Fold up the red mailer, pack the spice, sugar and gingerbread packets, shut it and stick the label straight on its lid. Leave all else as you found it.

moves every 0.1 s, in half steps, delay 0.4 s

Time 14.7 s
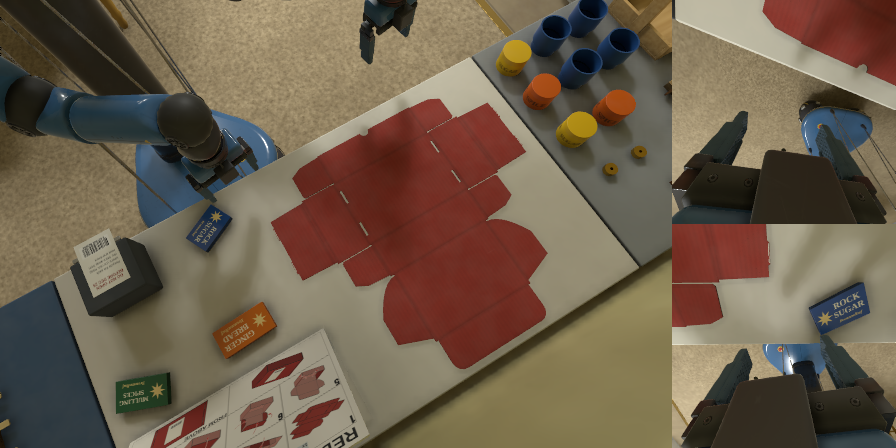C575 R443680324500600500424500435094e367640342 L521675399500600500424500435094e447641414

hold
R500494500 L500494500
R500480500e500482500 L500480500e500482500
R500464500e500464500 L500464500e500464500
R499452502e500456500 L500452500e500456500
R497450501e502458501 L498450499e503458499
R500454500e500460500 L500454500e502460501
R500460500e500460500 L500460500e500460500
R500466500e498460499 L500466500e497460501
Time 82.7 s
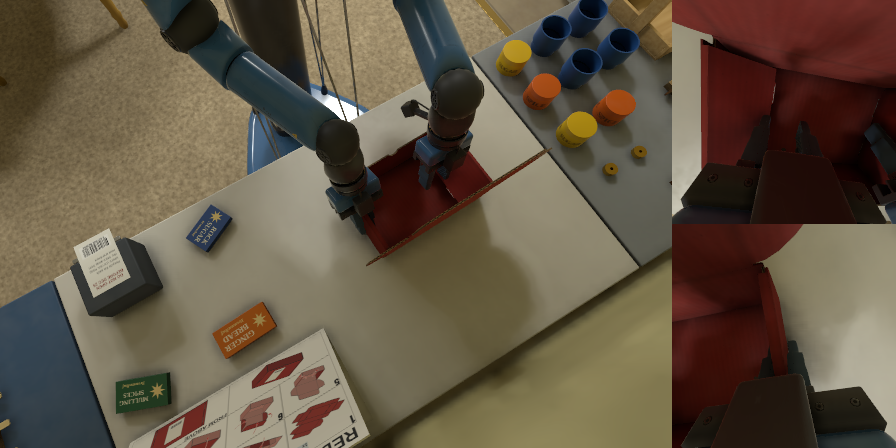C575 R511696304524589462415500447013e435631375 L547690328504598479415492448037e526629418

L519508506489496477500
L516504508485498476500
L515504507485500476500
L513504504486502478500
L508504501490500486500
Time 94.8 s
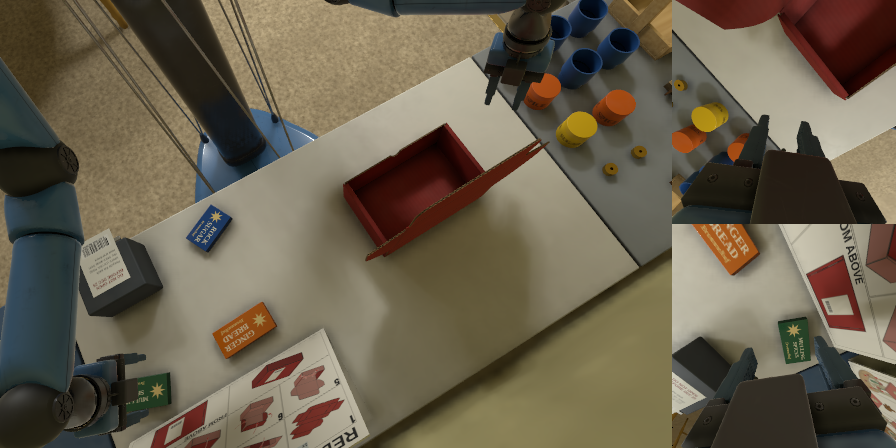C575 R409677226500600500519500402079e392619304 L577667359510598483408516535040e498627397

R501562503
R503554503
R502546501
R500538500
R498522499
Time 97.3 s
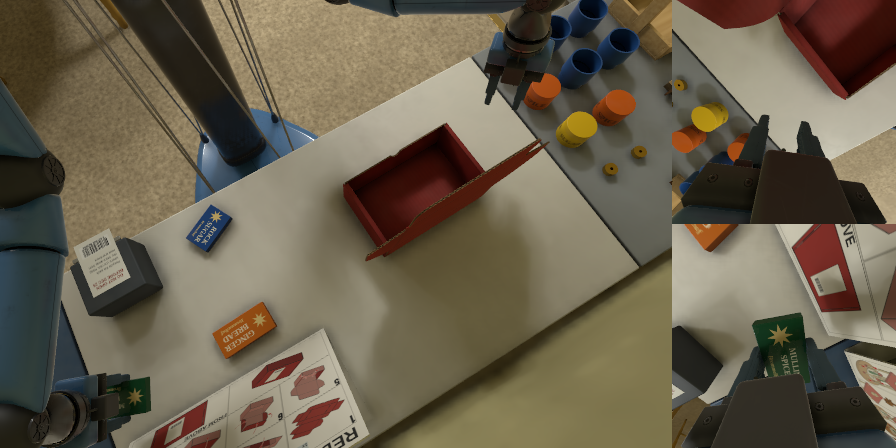C575 R403678222500600500517500402056e390617301 L577667359511598483408516535040e498627397

R496496499
R496498499
hold
hold
R527478526500496500500 L492500493
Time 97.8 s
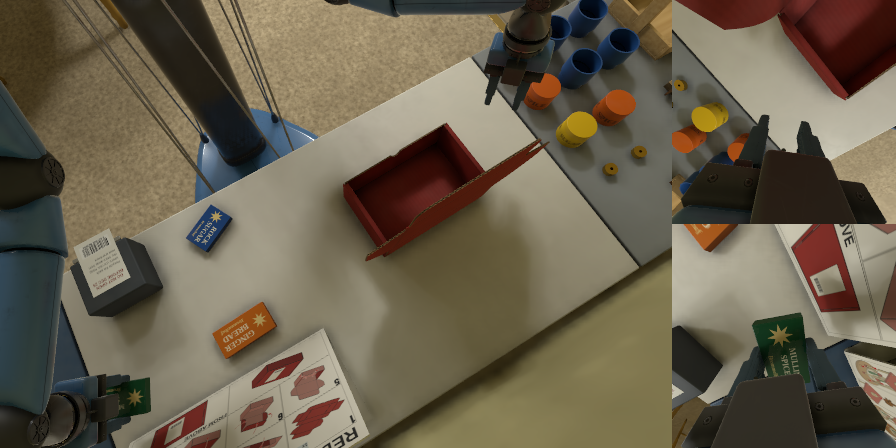C575 R402678221500600500517500402056e390617301 L577667359511598483408516535040e498627397

R556460553500492500500 L484500486498502499500
R568472569500488500500 L488500492
R569490576502484501500 L496500499
R571498579502482501500
R571500577500482500500
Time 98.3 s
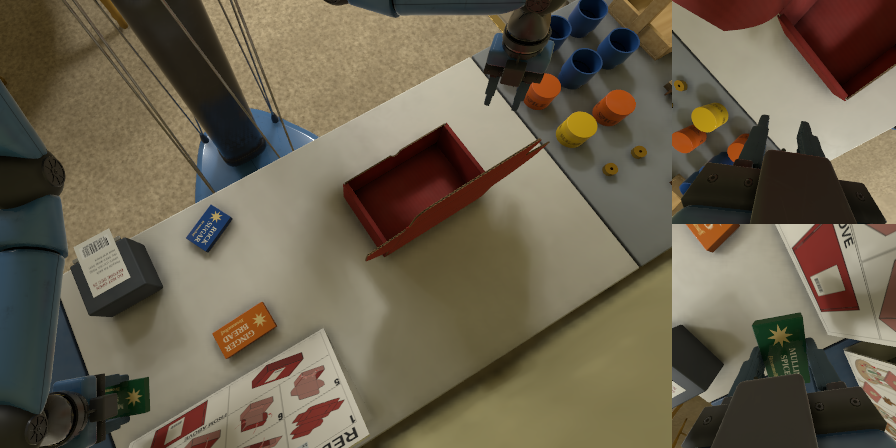C575 R408674227500600499520499402056e392620305 L575667357511598483408516535040e496628397

R571500579501482498500
R569500578503482499500
R569500578502482501500
R571498579500482500500
R571498577501482498500
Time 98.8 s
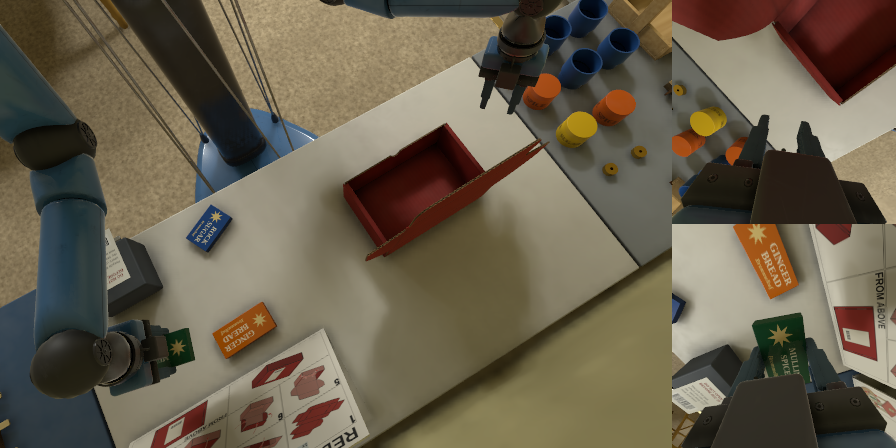C575 R428672248500600499536499407056e395626321 L574667357511598482408517536040e496628397

R565498570503482499500
R539498542
R512500515501496498500
hold
hold
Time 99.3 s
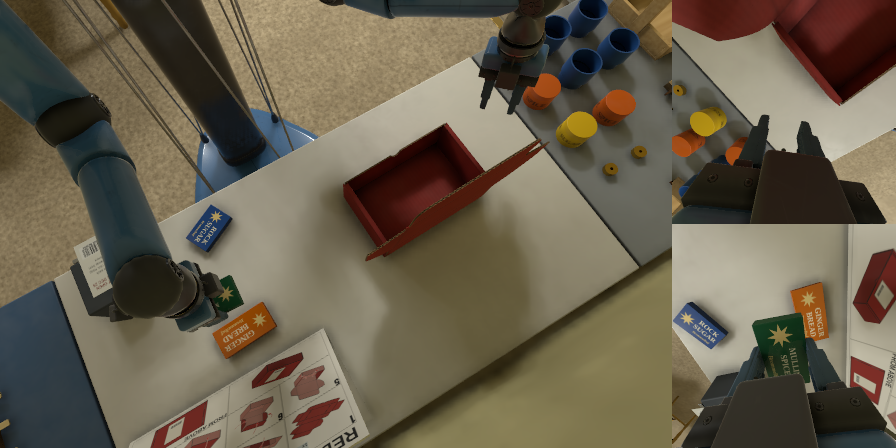C575 R447672269500600500552500414056e397628330 L574667357511598482408517536040e496628397

hold
hold
L501500498
hold
hold
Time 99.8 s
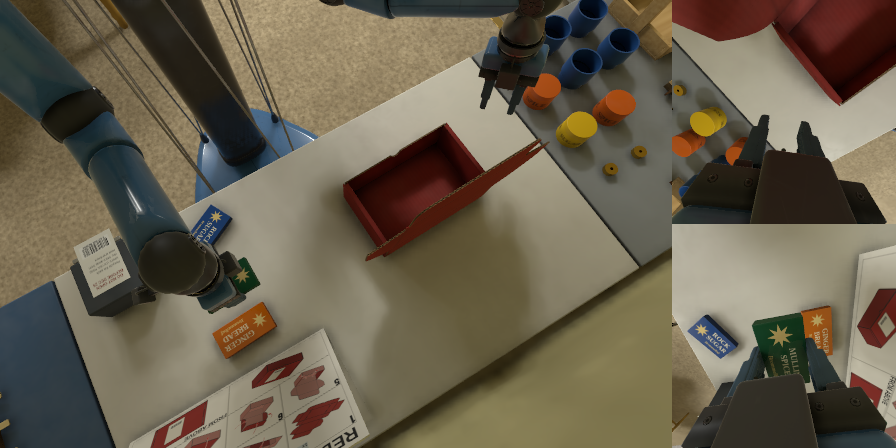C575 R448672271500600500553500415056e397628331 L574667357511598482408517536040e496628397

hold
B500502500
B501510500
B501522500
R505498504499500502500 B502533500
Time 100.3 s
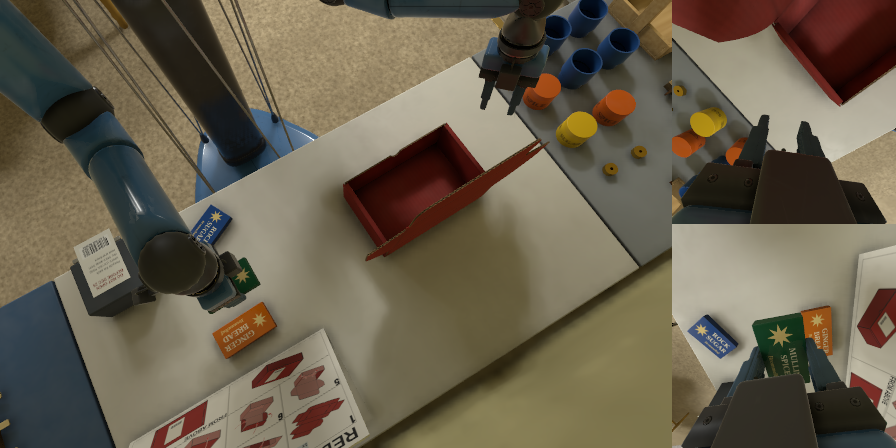C575 R448672271500600500553500415056e397628331 L574667357511598482408517536040e496628397

L509506505 B502541500
R509498505 B503547500
B503551500
B503553500
B503551500
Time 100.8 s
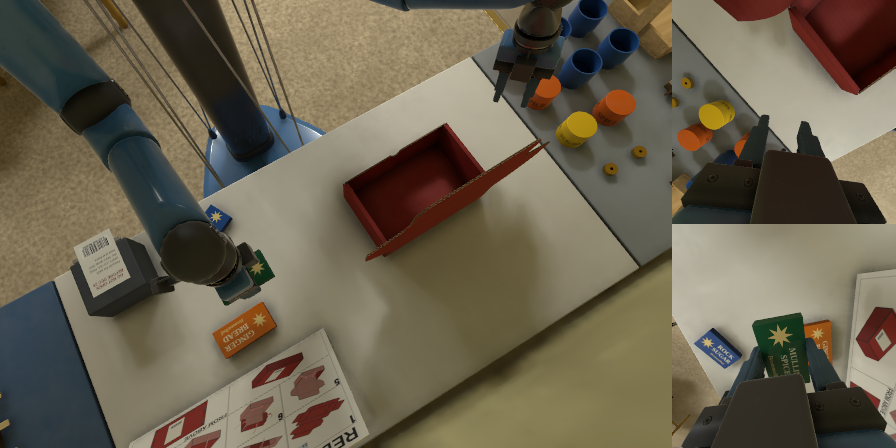C575 R462672279500600500553500415056e409628338 L588667364511598482408517536040e508628404

B503547500
B502541500
B501534500
B501524500
B501512500
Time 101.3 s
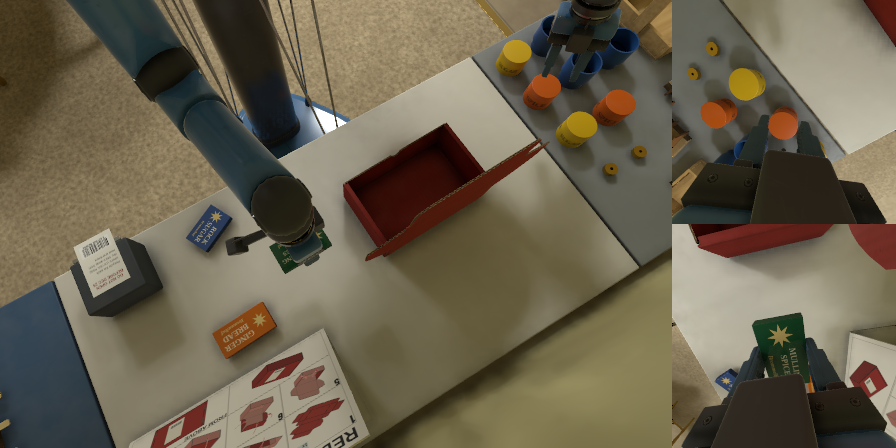C575 R487672293500600500553500415056e434628351 L613667378511598482408516535040e533628417

hold
hold
hold
hold
hold
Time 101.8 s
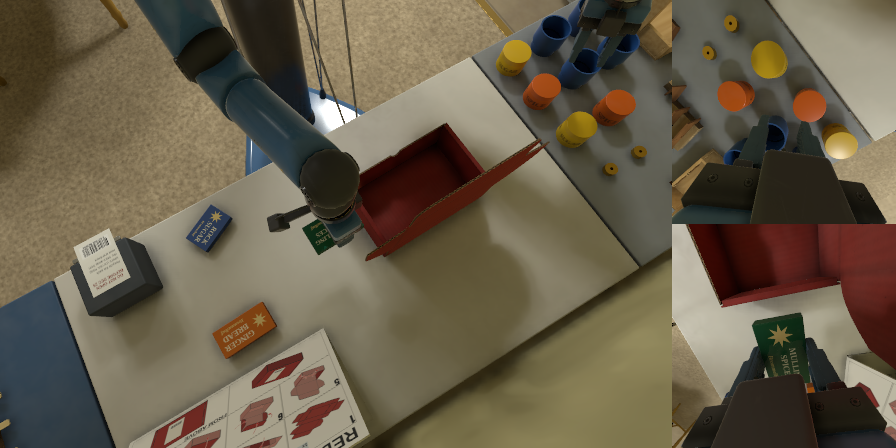C575 R495672297500600500553500415056e444628357 L621667383510598482408516535040e542628423

hold
hold
hold
hold
R539500523
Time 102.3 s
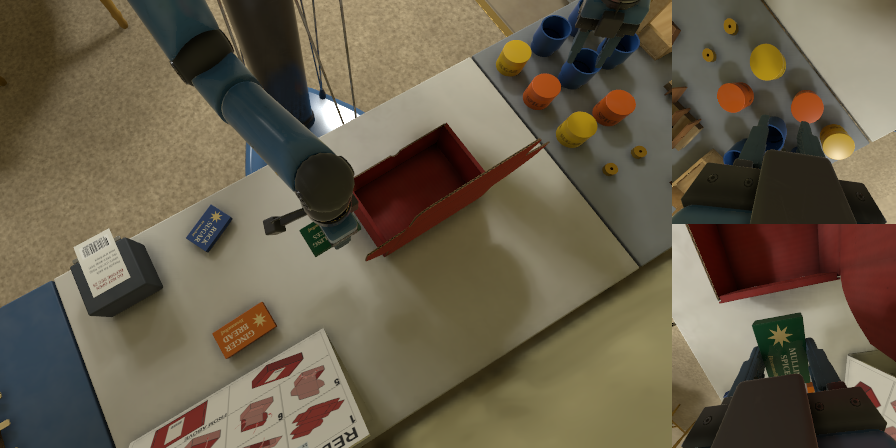C575 R494672297500600500553500415056e443628357 L620667383511598482408516535040e542628423

R578500549
R594500559
R594498559
R592500558
R591500556
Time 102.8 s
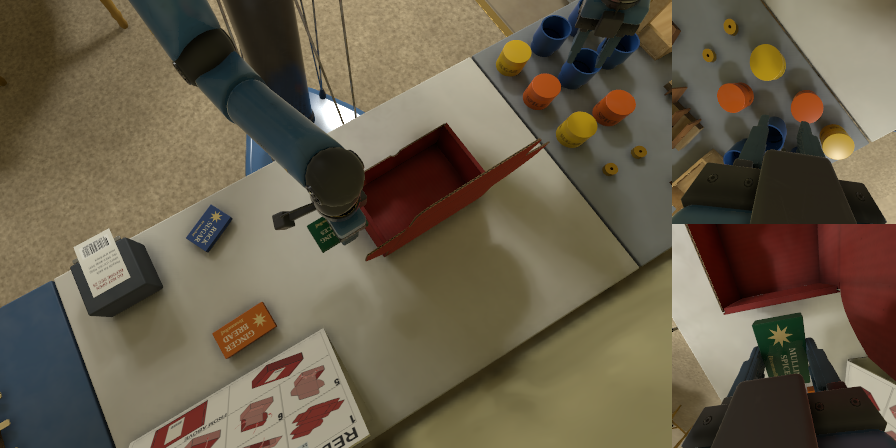C575 R502672302500600500553500415056e446628357 L620667382511598482408517536040e542628423

R589500555
R591500556
R591504556
R585514554
R557544538
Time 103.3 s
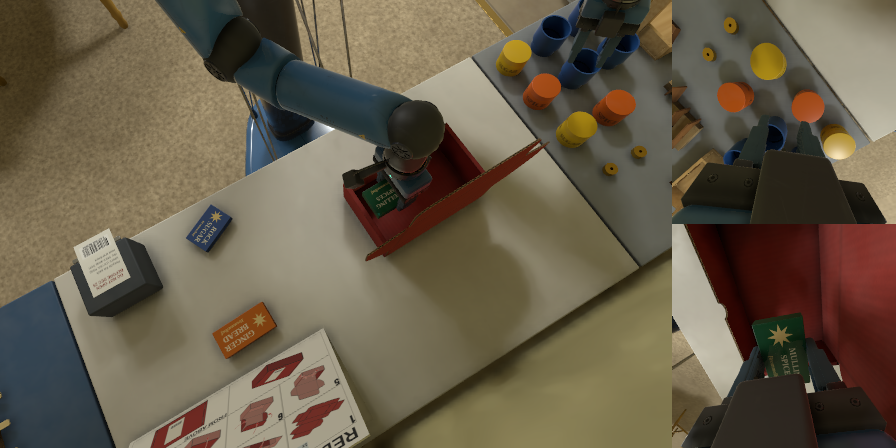C575 R530673320499600500553500415056e459624357 L620667382511598482408517536040e542628423

R530574518
R509588505
R500586500
R498566499501500498500
R499542497501500498513
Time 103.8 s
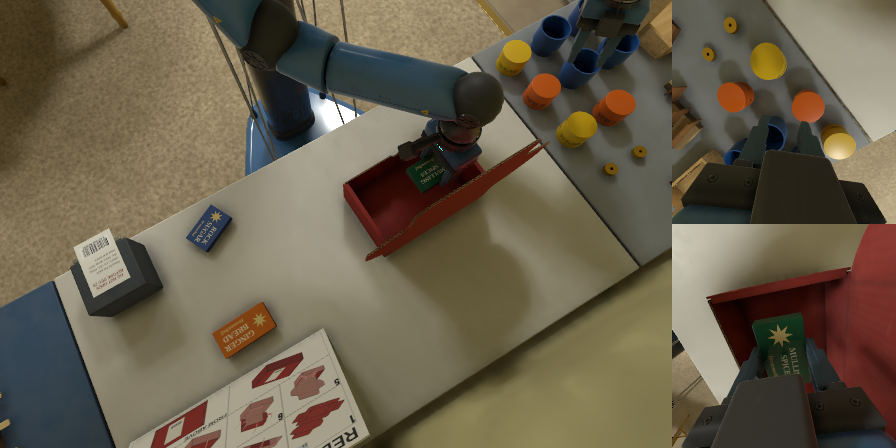C575 R546683330499600500553500415056e472618358 L620667383511598482408517535040e542628423

R499520497
hold
hold
hold
hold
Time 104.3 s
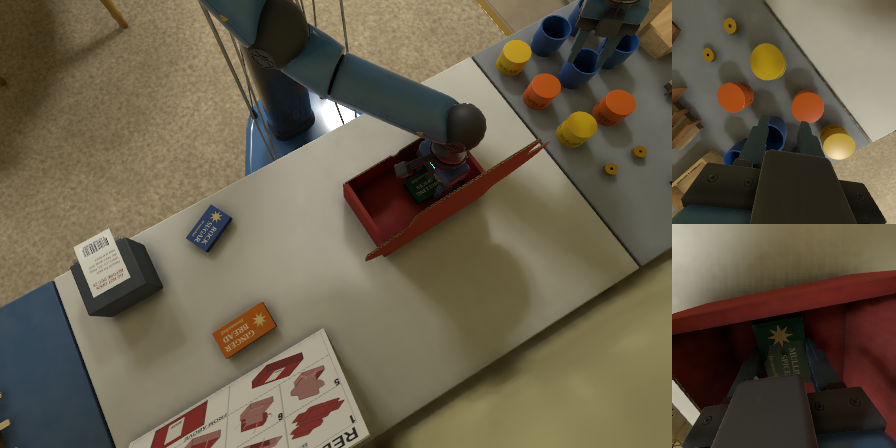C575 R547698330500600500553500415056e475616357 L620667382511598482408517536040e542628423

hold
hold
hold
hold
R502500501
hold
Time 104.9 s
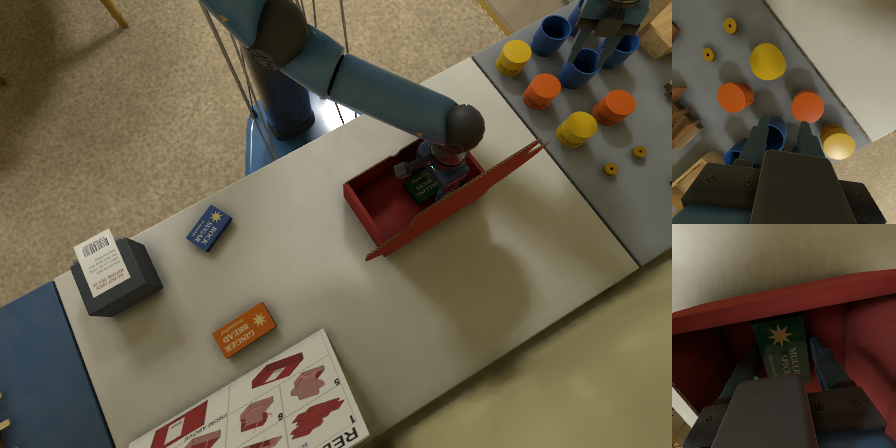C575 R546698330500600500553500415069e475616357 L620667382511598482408517535040e542628423

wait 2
R500452500
R499406502500500500508
R491394501
R476406496499498502500
R441442487499492502500
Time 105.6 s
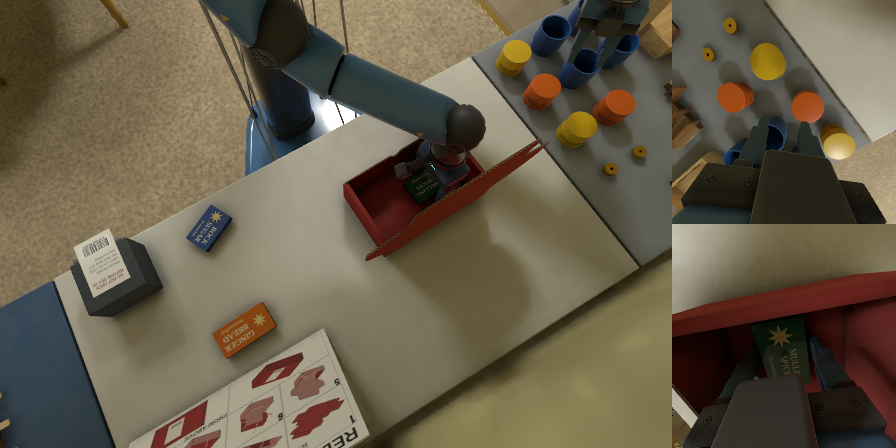C575 R547691330500600500553500415069e474617357 L620667382511598482408516536040e542628423

R408480480500488500500
R393498479500488500500
R391500478499488502500
R391500478501488503500
R391502478501488503500
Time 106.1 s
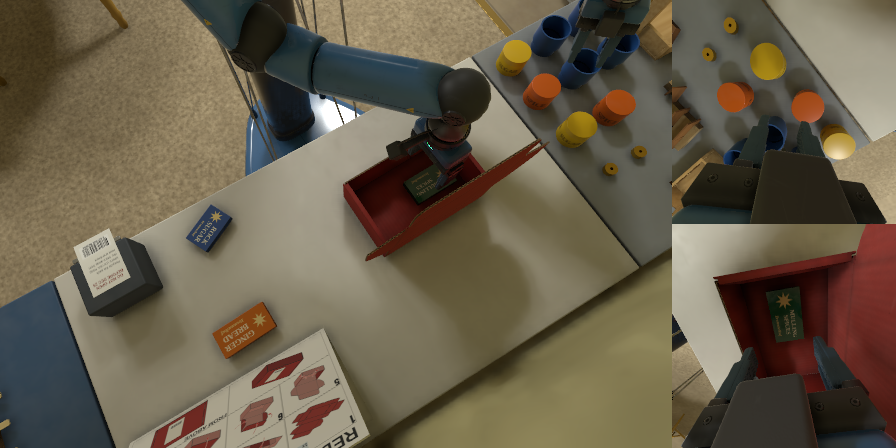C575 R532675327501600500558499419077e461624360 L620667382511598482408516536040e542628423

R392502476500488500500
R392502476500488500500
R392502476499486502500
R391502478499486502500
R391500478499488502500
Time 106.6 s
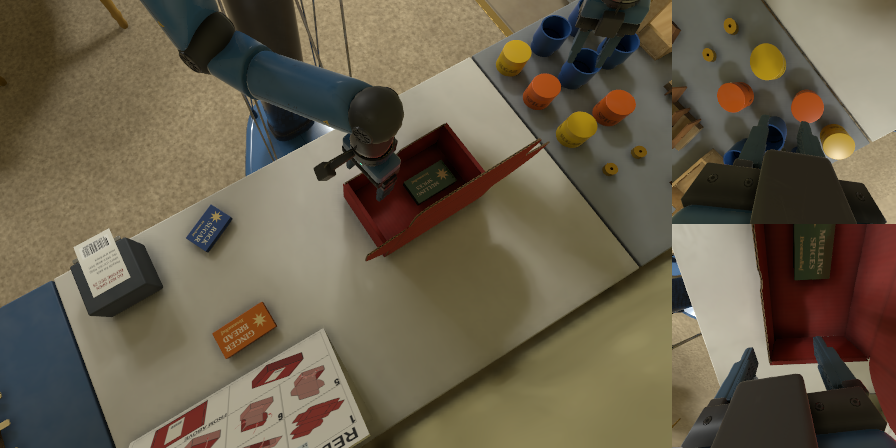C575 R505675321501600500566500425077e440630366 L620667382511598482408517536040e542628423

R394500477499488502500
R394502477499488502500
R391502478499488502500
R391500478499488502500
R392500476499488502500
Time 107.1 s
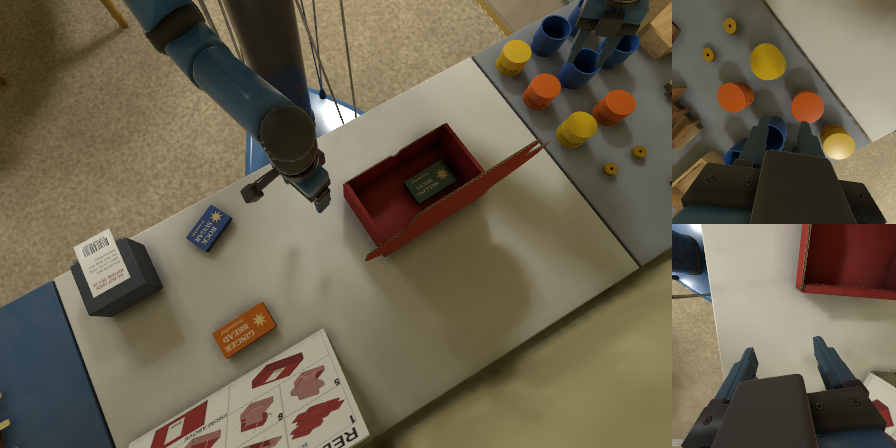C575 R473675314501600500576500435077e427631376 L620667382511598482408517536040e542628423

R392502476499488502500
R392504476499488502500
R394514477499490502500
R404524478
R441520487499498504500
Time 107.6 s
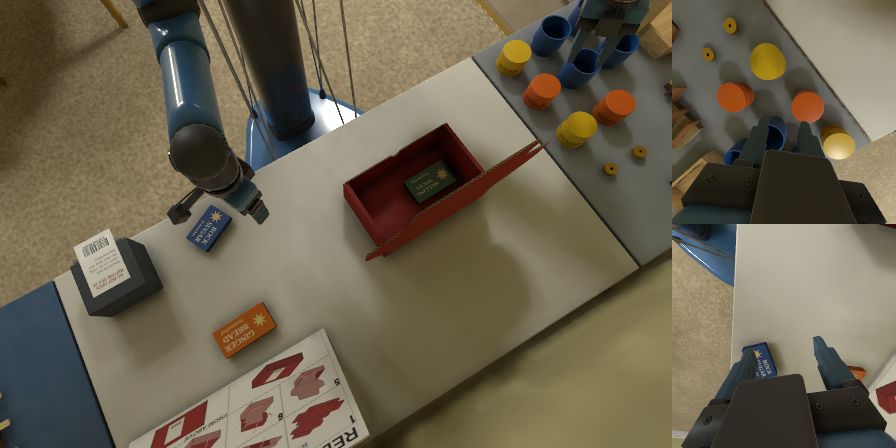C575 R443675307501600501583499444077e426630384 L620667382511598482408517536040e542628423

hold
hold
R499498502
R499504502
R498532499
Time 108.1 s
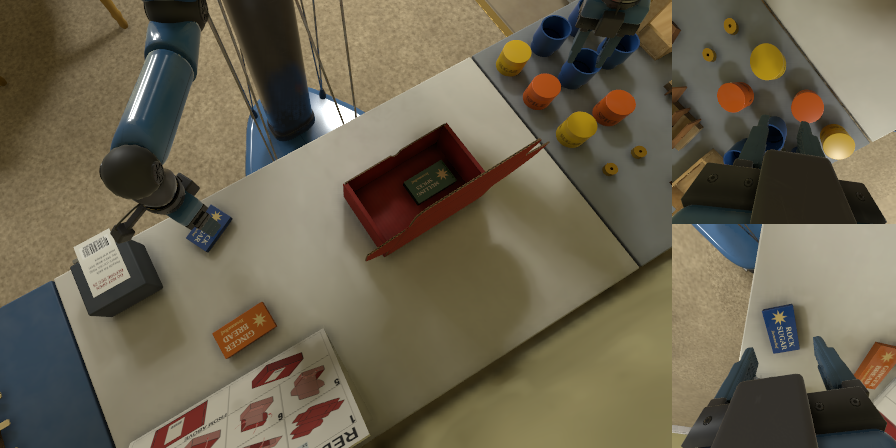C575 R427679304500600500585500447077e429631383 L620667382511598482408517536040e542628423

R498560499
R497568501
R497562501
R500550500
R500538500498498499500
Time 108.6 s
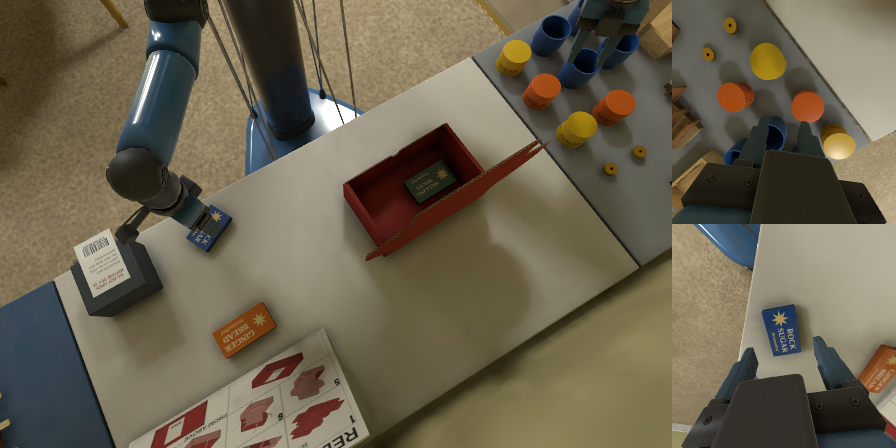C575 R427686304500600500585500447077e429631384 L620667382511598482408517536040e542628423

R500522500
hold
hold
R500498500500500500464
hold
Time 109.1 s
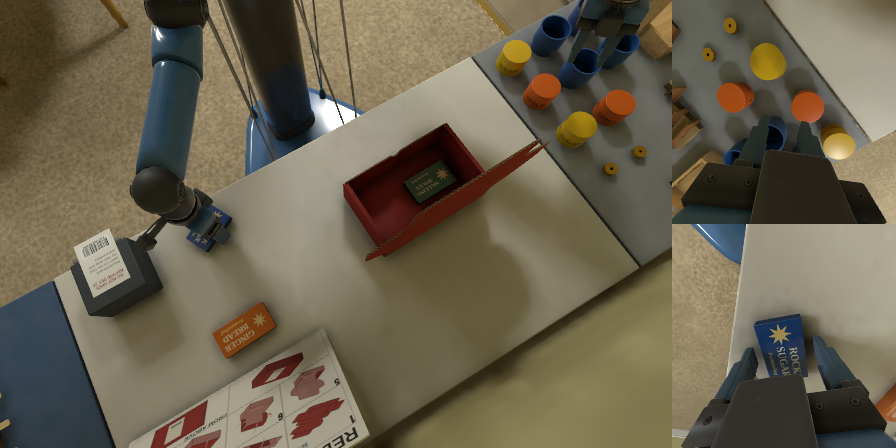C575 R427699304500600500585500448077e429631383 L620667382511598482408517536040e542628423

R500500500
hold
hold
hold
R500494500
R500466500
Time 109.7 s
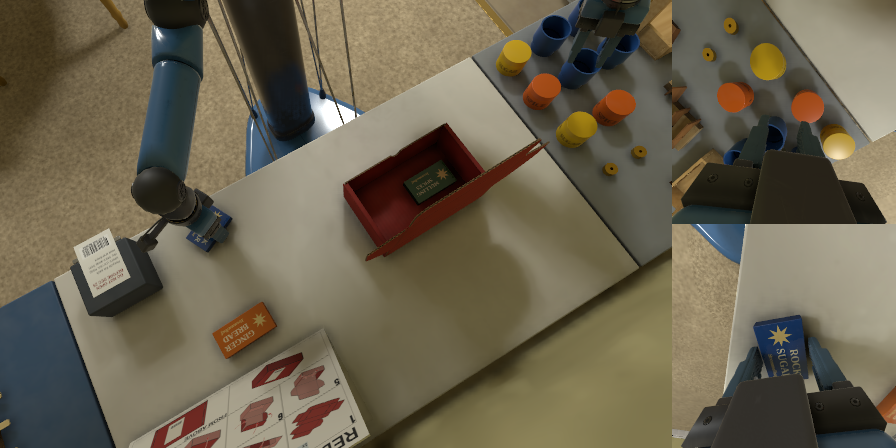C575 R427699304500600500585500448055e429631383 L620667382511598482408517536040e542628423

R500434500
R500412500
R499408502
R499440502
R500480500
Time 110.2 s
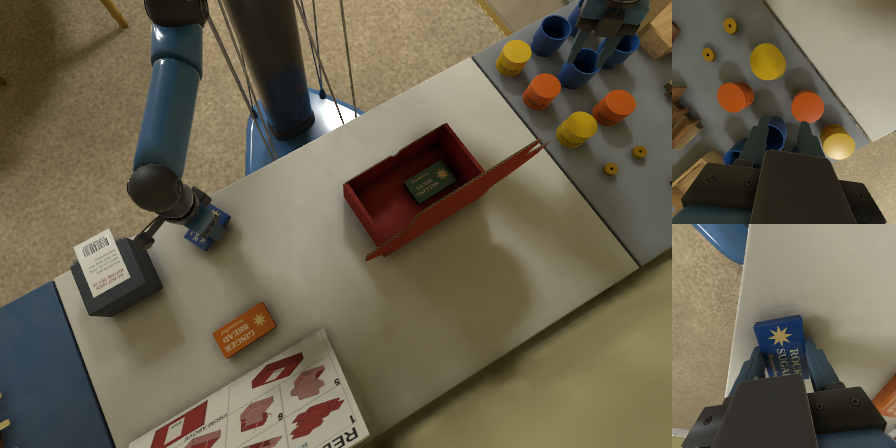C575 R427691304500600499585500448054e429630384 L620667382511598482408517536040e542628423

hold
hold
hold
hold
R534476505500504500500
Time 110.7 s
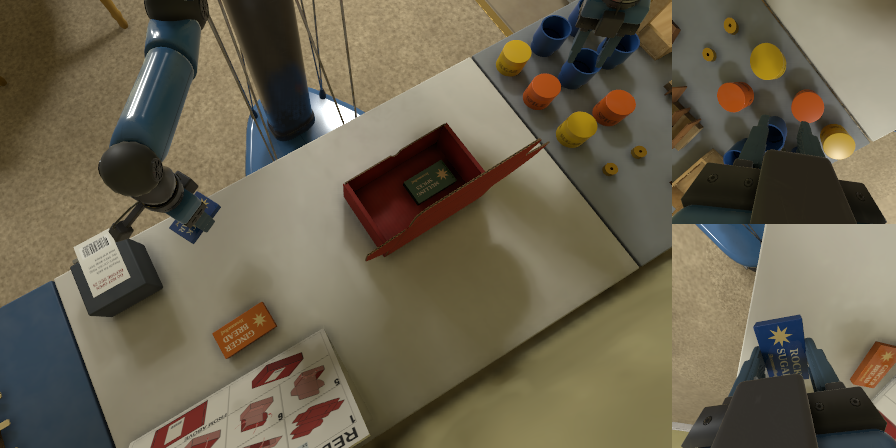C575 R427679304500600500585500448054e429631383 L620667382511598482408517536040e542628423

R573458510500506500500
R593470512500508500500
R599490512501512498500
R601498513501514498500
R601500513501514498500
R601500513501514498500
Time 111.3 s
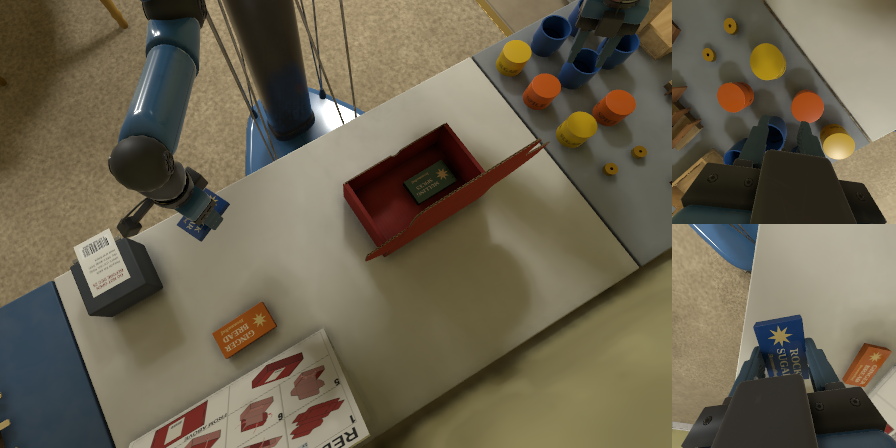C575 R437673305499600499583500445054e427631383 L620667382511598482408517535040e542628423

R603500513501514498500
R602500515501514498500
R603498513501514498500
R603498513501514498500
R603498513501514498500
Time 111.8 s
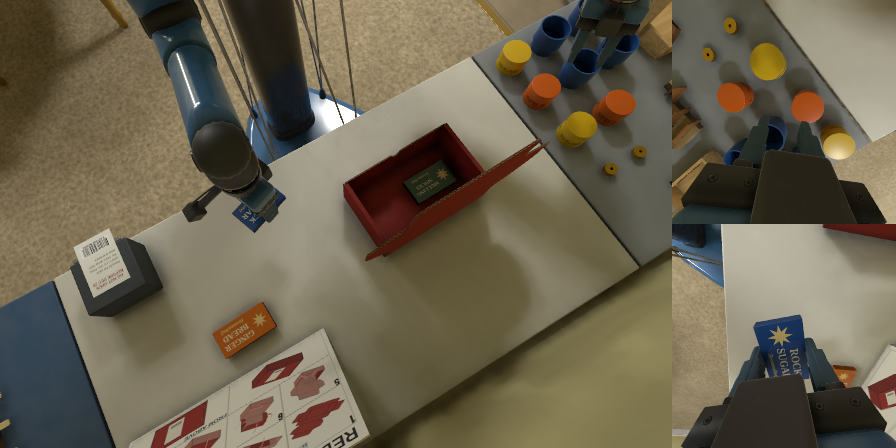C575 R465673309499600500576500435054e427631376 L620667382511598482408517536040e542628423

R603500513501514498500
R603500513501514498500
R603498513501514498500
R601500513500514500500
R599508512500514500500
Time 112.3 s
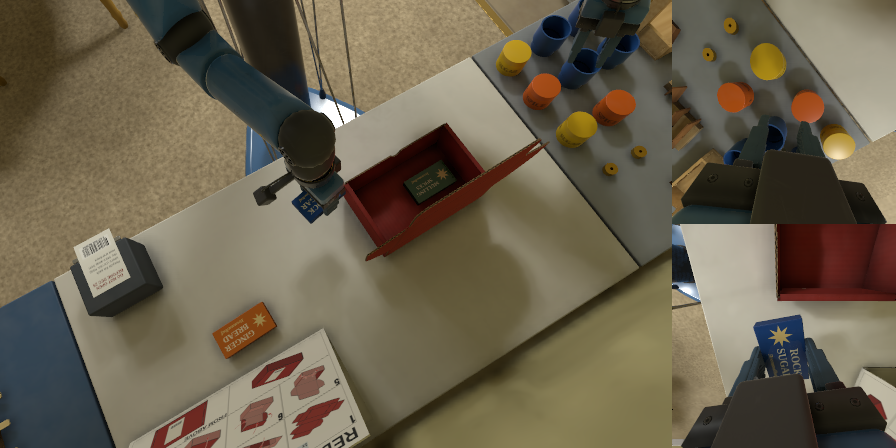C575 R496673313500600500565500424054e438630366 L620667382511598482408517536040e542628423

R589522511501514498500
R559548507
R527574503
R506584500499502497500
R498580499
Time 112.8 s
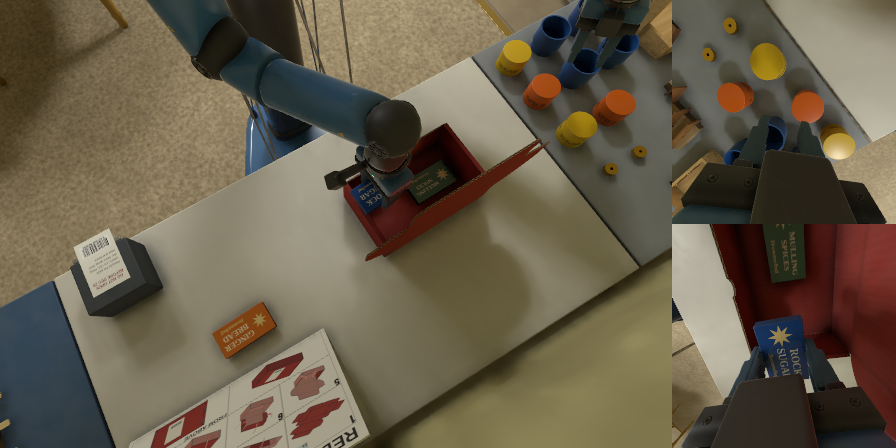C575 R523676317499600500554500416054e455625358 L620667382511598482408517535040e542628423

R497562501
R500540500500500500513
R497526501
R497520501
hold
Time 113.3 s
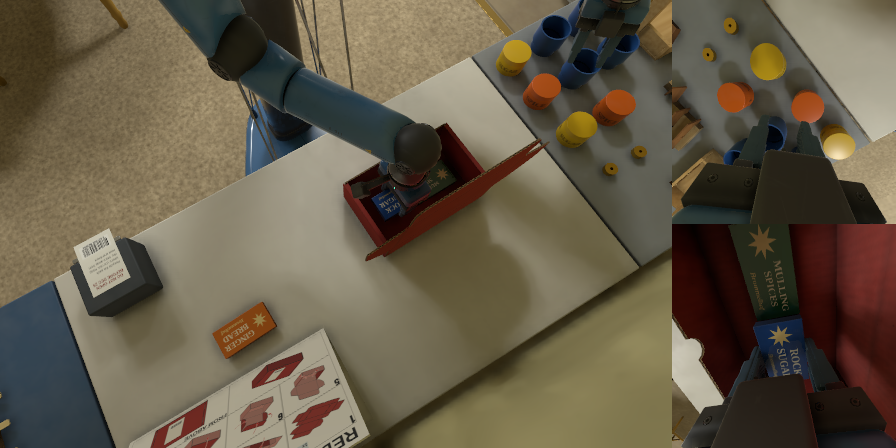C575 R527695317501600500553500415055e458624357 L620667382511598482408517536040e542628423

hold
hold
R498498499
hold
hold
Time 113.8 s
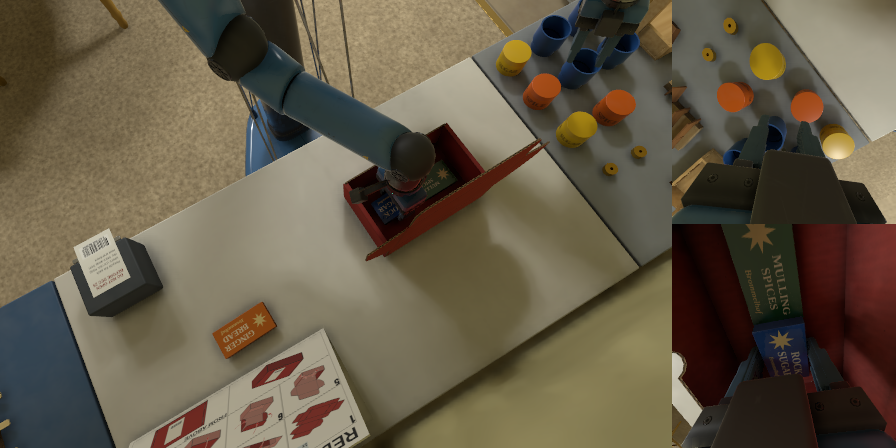C575 R527698318501600501553500415067e459624357 L620667383511598482408517535040e542628423

hold
hold
hold
hold
R499454502
